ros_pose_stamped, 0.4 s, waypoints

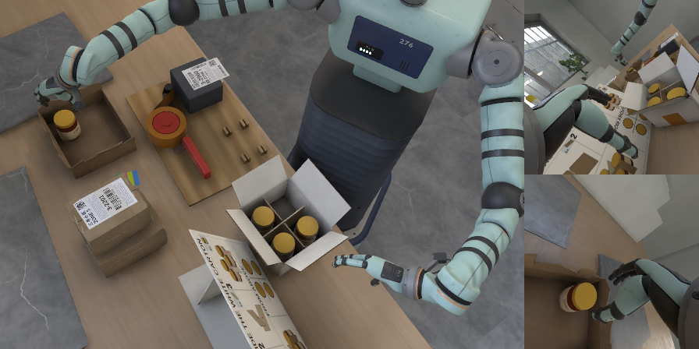R 511 -688 145, -13 -4 -99, 38 -92 -1, 57, tips 13 4 104, 18 74 105, 3 74 106. L 595 149 237, 5 -42 -91, -10 90 -42, 81, tips 13 10 103, 18 -89 104, 3 -89 105. Base. Camera 1031 52 1282, -46 -15 -88, -45 89 8
right_pose: {position: {x: 0.5108, y: -0.6882, z: 0.1452}, orientation: {x: 0.978, y: 0.196, z: -0.069, w: 0.007}}
right_gripper: {position: 0.0575}
right_thumb: {thumb_x: 0.0129, thumb_y: 0.0042, thumb_z: 0.1045}
right_index: {index_x: 0.0176, index_y: 0.0741, index_z: 0.1054}
right_middle: {middle_x: 0.0030, middle_y: 0.0745, middle_z: 0.1058}
left_pose: {position: {x: 0.5947, y: 0.1491, z: 0.2369}, orientation: {x: -0.052, y: 0.975, z: -0.215, w: 0.012}}
left_gripper: {position: 0.0806}
left_thumb: {thumb_x: 0.0127, thumb_y: 0.0103, thumb_z: 0.1033}
left_index: {index_x: 0.0178, index_y: -0.0890, index_z: 0.1043}
left_middle: {middle_x: 0.0034, middle_y: -0.0895, middle_z: 0.1053}
base: {forward: 0.0000, left: 0.0000, turn_left: 0.000}

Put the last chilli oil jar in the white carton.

right_pose: {position: {x: 0.5126, y: -0.6897, z: 0.1238}, orientation: {x: 0.978, y: 0.197, z: -0.068, w: 0.014}}
right_gripper: {position: 0.0574}
right_thumb: {thumb_x: 0.0129, thumb_y: 0.0044, thumb_z: 0.1045}
right_index: {index_x: 0.0176, index_y: 0.0740, index_z: 0.1054}
right_middle: {middle_x: 0.0030, middle_y: 0.0756, middle_z: 0.1058}
left_pose: {position: {x: 0.5943, y: 0.1500, z: 0.2369}, orientation: {x: -0.059, y: 0.975, z: -0.216, w: 0.012}}
left_thumb: {thumb_x: 0.0127, thumb_y: 0.0102, thumb_z: 0.1033}
base: {forward: 0.0000, left: -0.0001, turn_left: 0.000}
